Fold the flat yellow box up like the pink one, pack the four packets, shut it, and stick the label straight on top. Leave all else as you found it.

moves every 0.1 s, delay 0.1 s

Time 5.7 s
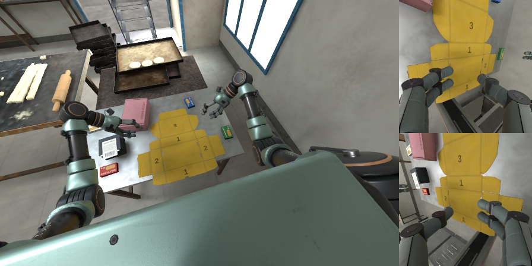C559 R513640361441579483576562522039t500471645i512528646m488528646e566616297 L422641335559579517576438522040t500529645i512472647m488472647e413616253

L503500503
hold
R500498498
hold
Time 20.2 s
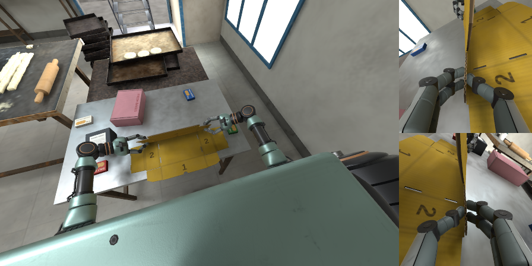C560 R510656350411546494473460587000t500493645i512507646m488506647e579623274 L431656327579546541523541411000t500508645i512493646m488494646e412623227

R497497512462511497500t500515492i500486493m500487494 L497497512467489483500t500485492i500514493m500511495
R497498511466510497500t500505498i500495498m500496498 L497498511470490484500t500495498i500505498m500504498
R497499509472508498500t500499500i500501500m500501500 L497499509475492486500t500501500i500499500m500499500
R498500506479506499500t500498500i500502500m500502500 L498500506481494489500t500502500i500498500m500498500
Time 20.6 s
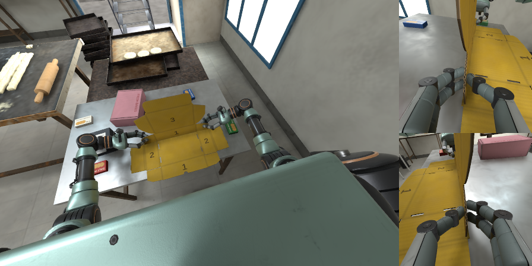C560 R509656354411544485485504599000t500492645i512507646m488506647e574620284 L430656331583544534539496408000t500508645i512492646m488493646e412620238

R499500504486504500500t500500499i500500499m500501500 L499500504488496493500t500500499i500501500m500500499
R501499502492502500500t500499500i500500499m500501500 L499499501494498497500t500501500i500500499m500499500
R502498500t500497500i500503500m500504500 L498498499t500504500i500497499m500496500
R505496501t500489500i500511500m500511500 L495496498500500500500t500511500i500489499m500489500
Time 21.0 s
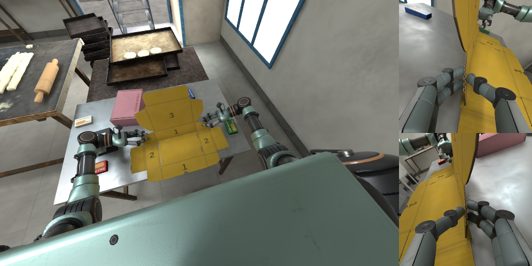C560 R508656356411540481492527596002t500490645i512509646m488509647e571619289 L429656333586540531543473414002t500510645i512491647m488492646e411618244

R509492503501500500500t500495500i500505500m500505500 L491492498t500505500i500495500m500495500
R516483506502499500500t500490500i500510500m500510500 L483483497501501501500t500510501i500490501m500490501
R522477505505497501500t500496500i500504500m500505500 L479477493505503502500t500505501i500495501m500495501
R521479490517489503500t500493500i500507500m500507500 L488479480516511507500t500507500i500493500m500493500
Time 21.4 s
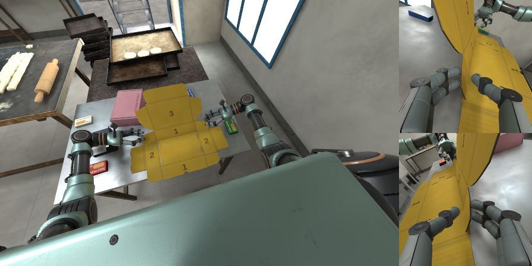C560 R513651358411541481491526596021t500480645i512519646m488518647e574617290 L424651333586541530543475413021t500520646i512481646m488482646e409617244

R515485471530481504500t500496500 L502485467527519512500t500503500i500497500m500496500
R510490460537477505500t500496500m500504500 L512490460534523515500t500503500i500496500m500496500
R510493457539476506500t500497500i500503500m500503500 L513493459536524515500t500503500i500497500m500496500
R510498458538475506500 L513498460536524515500t500502500
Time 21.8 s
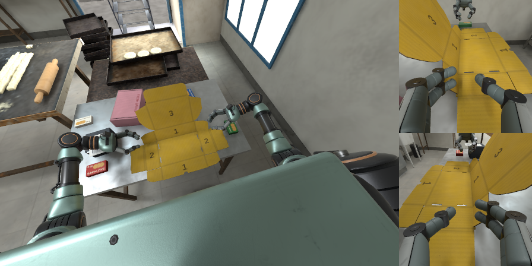C560 R519646347414545476466485593032t500475645i512524646m488524647e582618284 L424646320586545524519516403031t500525646i512476647m488477646e404618234

R510501459538475506500t500498500i500502500m500502500 L513501461535525515500t500502500i500498500
R510505460539475506500 L514506460535525516500
R510509459538476506500t500498500i500502500m500502500 L514509460535525515500t500502500i500498500m500498500
R510513459538476505500t500499500 L513513459535525515500
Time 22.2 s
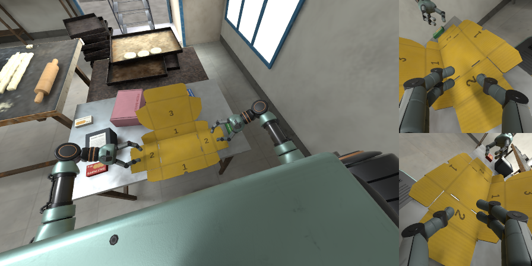C560 R523647331419553474442439555036t500472645i512526646m488526647e593618271 L430648304582553520480560423036t500527646i512474647m488474646e403618218

R510516458538475505500t500499500m500502499 L513516459536525515500i500498500m500498500
R510517461536476505500t500499500 L512517462534523515500t500501500
R508516467531480505500m500501500 L511516468529520512500
R505511479520487503500 L507510479519513508500
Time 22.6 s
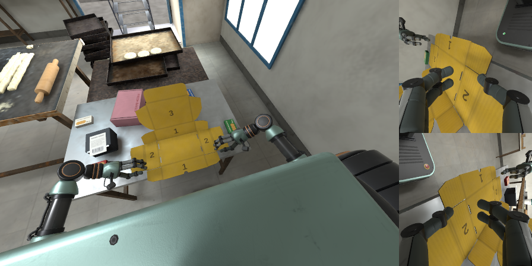C560 R527654315424560477438421497039t500471645i512527646m488528646e603615258 L435654289577561521446579470039t500529646i512472647m488472646e401615200

R502504492508495501500
hold
hold
L500500500
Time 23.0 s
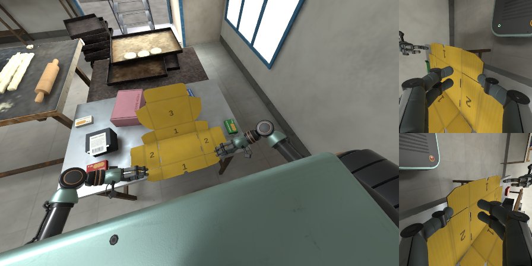C560 R528656311424562479440421483040t500471645i512527646m488528647e606612252 L436656285576562522441579483040t500529646i512472647m488472646e401612194

hold
L500500498
L500500498
hold
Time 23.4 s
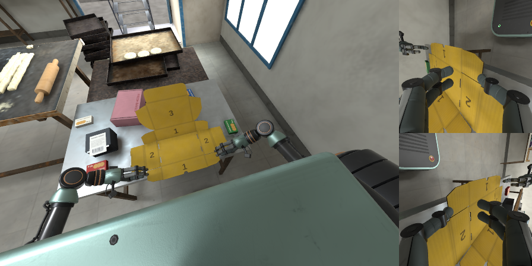C560 R528656312424562479440421483040t500471645i512527646m488528647e606613253 L436656285576562522441579483040t500529646i512472647m488472646e401612194

hold
hold
R500503499 L502503499
R499507498 L503506499
R499509498500499501500 L503508500
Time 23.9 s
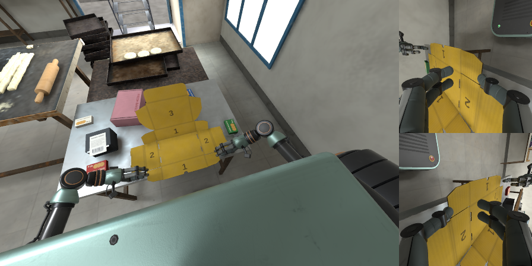C560 R528657312424562479440421483040t500471645i512527646m488528647e606613252 L436657285576562522441579483040t500529646i512472647m488472646e401613194

R499508499 L503508500
R497505499 L505506500
R495502498 L506502500
R494501497 L507500501
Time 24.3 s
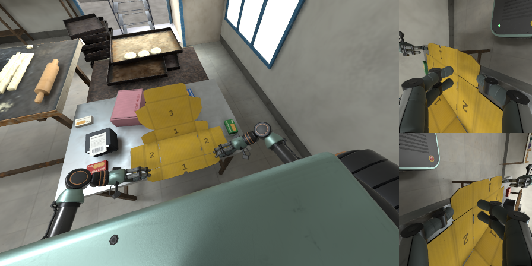C560 R527660311424561478441421483038t500472645i512527646m488528647e602615252 L437660285576562521441579483038t500527645i512472647m488472646e405615195

R493500497 L507500501
R494496497t500498501 L506497501t500503500
R493492497 L507493501
R493487497 L507487502
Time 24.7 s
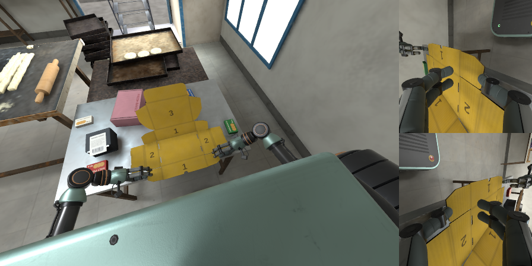C560 R525659311425562478440422483042t500469646i512527646m488528647e601616251 L439660286575562521440578483041t500531645i512472647m488472646e406616195

R492482497 L508481502
R491479496t500507499 L510478502t500494500
R489479495t500509499 L512479502t500491500
R486480494t500511499 L515481503501500498500t500488499
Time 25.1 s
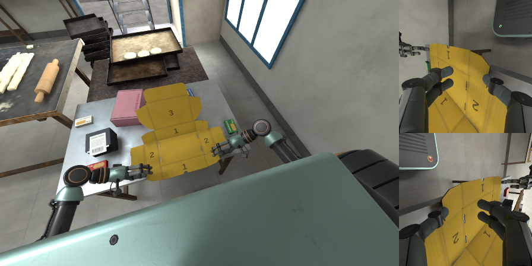C560 R523653310425563478440422482048t500463646i512527646m488528647e602615252 L441653287574563521439577482049t500538646i512472647m488472646e405615195

R483481494t500513499 L517482504t500486499
R480485493t500513499 L520485505t500485499
R481489494 L521489505t500490499
R491492496 L511492502t500498501
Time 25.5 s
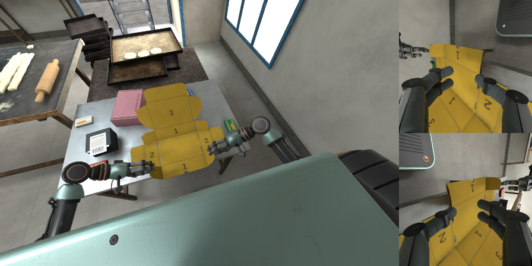C559 R518646309425563479440422482034t500477644i512527646m488528647e600617253 L445646288574563522439577483035t500524644i512472647m488472646e406616197

R503495500t500497501 L499495498t500502501
R514503503t500495501 L487503495t500505501
R519512504t500496501i500498500m500498500 L482511493i500502500m500502500
R521518502502502501500 L480518491502498500500
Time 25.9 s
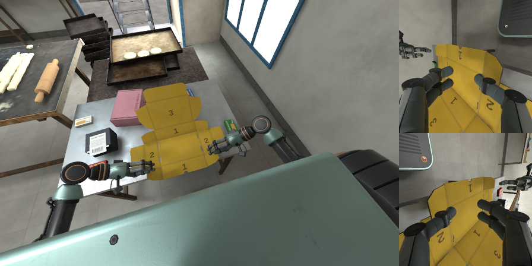C560 R519645309424561478441421483036t500475645i512527646m488528647e601616253 L445646287575562522440579483035t500524645i512472647m488472646e405616196

R521521500504505501500t500503500i500497500m500496500 L482521489504495501500t500498500i500504500m500504500
R522524497506508501500t500503500i500496500m500495500 L484524486506492502500i500505500m500505500
R519523495506509502500t500506498m500496499 L487523485506492502500i500502500m500502500
R512515496504506501500t500501500m500498500 L492515490504494501500t500491497i500507498m500507498
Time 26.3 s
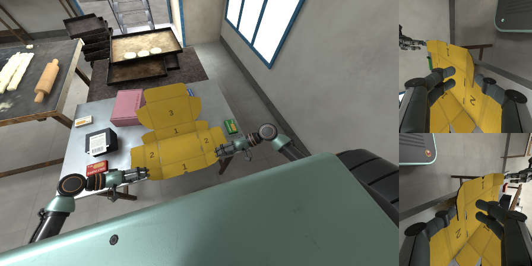C560 R527653309422561485441421483031t500476646i512524646m488524647e611608249 L438653284573561529441579483031t500524645i512476647m488476646e398608188

Rt500505498i500497499m500496499 L496506496502497501500t500498500i500503500m500502500
R500500500501500500500t500510497i500493498m500492498 Lt500494499i500506499m500506499
R500500500t500498501i500500501m500500501 Lt500504502i500498501m500498501
Lm500498501
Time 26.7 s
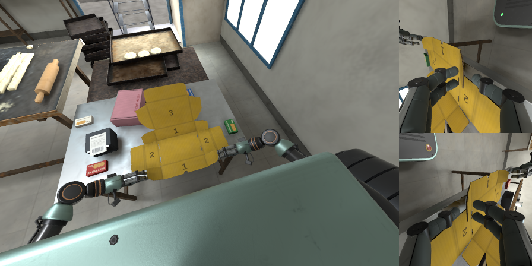C560 R530657309421561492441421483017t500484643i512519645m488518645e615605247 L436657282571561535441579483020t500518644i512481646m488481646e397604184

Rm500504501
Ri500501500
hold
L501499500
hold
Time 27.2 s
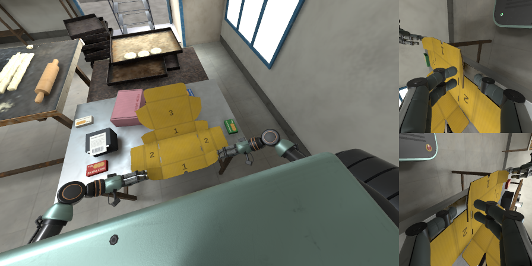C560 R530657309421561492441421483027t500477646i512522647m488522646e615604247 L436657282571561535440578483027t500523646i512478647m488478647e397604184

hold
hold
R493503496500501502500t500501500i500499500m500499500 L508503500501500498500t500499500i500501500m500501500
R485506492500502504500t500504500i500497500m500496500 L516507500502499496500t500497500i500503500m500503500
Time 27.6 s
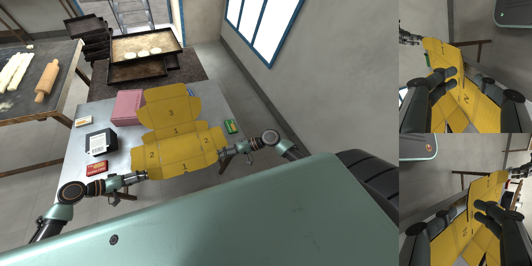C560 R530657309421561492441421483027t500477646i512522646m488522646e615605247 L436657282571561535441579483027t500523646i512478647m488478647e397604184

R482507491501503503500t500505498i500496499m500496499 L519508501503497497500t500494498i500504499m500504499
R483506492502503501500t500503500i500497500m500498500 L518506502503496500500t500497500i500503500m500503500
R487504493502503500500t500503499m500498499 L515504502503496501500t500497499i500502499m500503499
R491503495502503500500t500508497i500494498m500494498 L511503501502497501500t500492497i500507498m500507498
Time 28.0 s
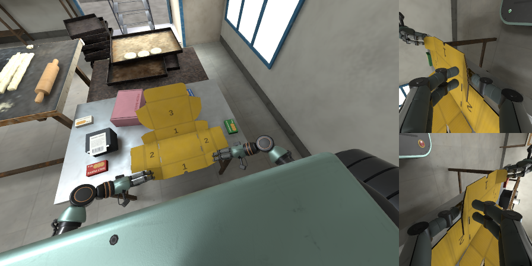C560 R522660306419558496443419484020t500481645i512518646m488519646e607610240 L444660283571558540443581484019t500518645i512482646m488482646e407610182

R495502497502503499500t500503501i500496501m500496501 L506502500500497502500t500497500i500504500m500504500
R498500498501503498500t500501502i500497501 L502500499t500498501m500503501
R501499499501502498500t500501502i500497501m500498501 L500499499499498502500t500500502i500502501m500502501
R502499499501502498500t500504500i500495500m500495500 L499499498500498503500t500498501i500503501m500504501
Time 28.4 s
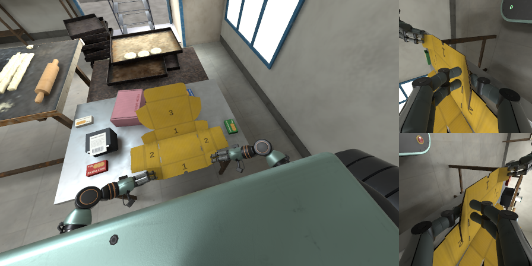C560 R521661305419559500442420484012t500485645i512515647m488515646e604612236 L446661283569559543443580482011t500514644i512486646m488486646e411611181

R501499499501502498500t500505500i500495500m500495500 L500499498500498503500t500496500i500504500m500504500
R501499499500502498500t500505500i500495500m500495500 L500499498499498502500t500496500i500505500m500505500
R501499499498502498500t500505500i500495500m500495500 L500499499498498500500t500496500i500505500m500505500
R501499500496502498500t500505500i500494500m500495500 L499499500496498499500t500496500i500505500m500505500
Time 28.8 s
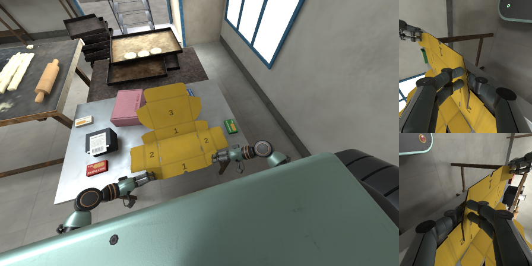C560 R521661305421561503439422485003t500490646i512510647m488510647e605611235 L445661283565561544440578480004t500511645i512490646m488490647e411610179

R500498501494502499500t500502499i500498499m500499500 L499498501494498497500t500501500i500505500m500501500
R500498502492501500500t500510495i500492496m500493497 L499497502493499496500t500493497i500505498m500506497
Rt500518490i500486493m500487493 L499498501t500484492i500510495m500513494
R501499501497500500500t500522487i500483491m500483491 L499499500498500499500t500477487i500514492m500517491
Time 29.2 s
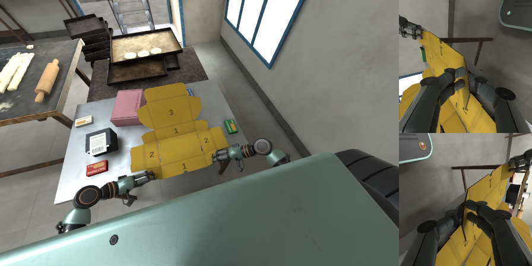C560 R521660305422562499438422494000t500492646i512507647m488508647e605611236 L445660283567562541444578472000t500510645i512494647m488493647e411611181

Lt500479488
R501499499i500483492m500483492 Lt500479488i500515492m500518491
B500499501
B502493509
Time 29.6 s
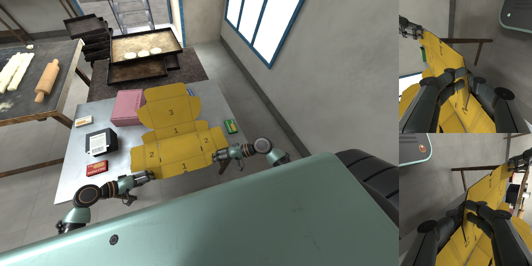C560 R521660305422562498438422495000t500492645i512507646m488507646e604612237 L445660283567562540445578472000t500508645i512494646m488493646e411611181

B504481525
B508466543
B511454558
B513447567
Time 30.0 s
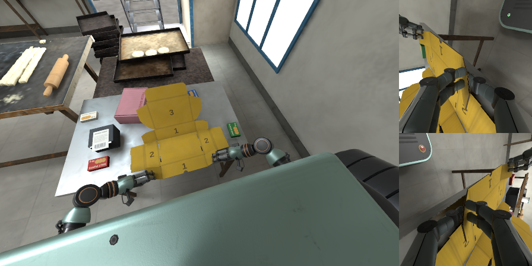C559 R522660306422563498437422495000t500492645i512507646m488507646e605612235 L446660284567562541445579472000t500508645i512494646m488493646e410612183

B514445570
B513447567
B512454560
B509465546
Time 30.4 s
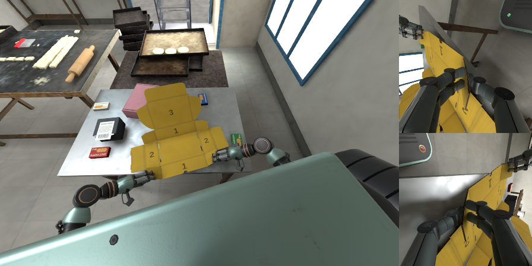C560 R521660305422562498438422495000t500492645i512507647m488507646e602612234 L445660283567562540444578472000t500508645i512494646m488493646e407611182

B505478529
hold
hold
hold
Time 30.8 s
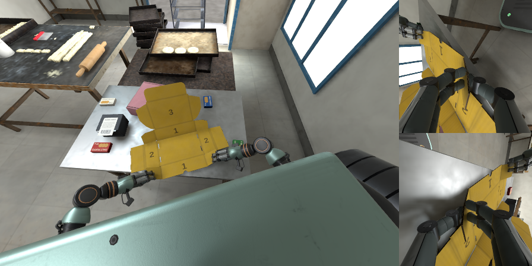C560 R521660305422562498438422495000t500492645i512507647m488507646e603612237 L444660283567562540444578471000t500508645i512494646m488493646e409611180

hold
hold
hold
hold
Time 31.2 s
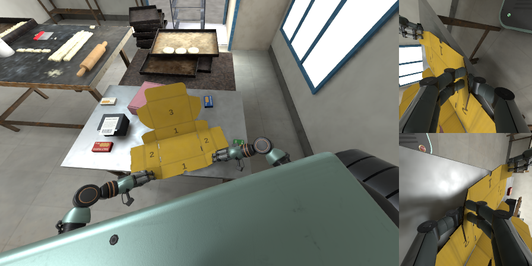C560 R521660305422562498438422495000t500492645i512507647m488507646e604612237 L445660283567562540445578472000t500508645i512494646m488493646e411611181

L499500499
hold
hold
R501497503486502499500 L498497502489498494500
